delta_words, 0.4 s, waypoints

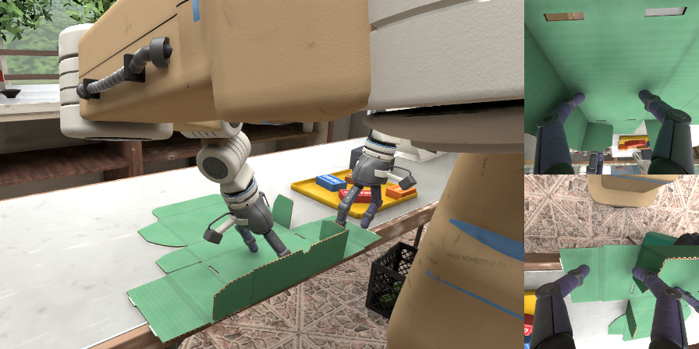R 203 335 684, -19 98 -3, -75 -16 -64, 64, tips 0 -41 146, 0 39 147. L 28 365 596, 34 90 27, -63 1 77, 82, tips 0 49 146, 0 -49 147. Base. Camera 1183, 1 32 95, 100 -4 0

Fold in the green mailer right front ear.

R left 36 down 4 near 39 tipnear 1 open 3i500504500 L right 1 down 11 near 2 tipaway 0 open 1t500501500i500500501 B500500500
